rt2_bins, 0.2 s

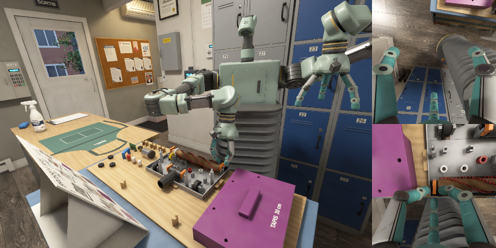R 408 -99 75, 21 -6 -98, -82 -55 -14, 22, tips 0 -19 147, 16 9 147, -16 9 147. L 344 225 287, 0 0 -100, 21 -98 0, 142, tips 0 82 147, 71 -41 147, -71 -41 147. Base. Camera 1006 -72 445, -91 -25 -34, -24 97 -7

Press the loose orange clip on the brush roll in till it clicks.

0 138 123 131 134 148 128 216 128 128 128 128 128 128 128 128 128 128 128 128 128 128 128 0 128 128 128 128 128 128 128 128 128 128 128 128
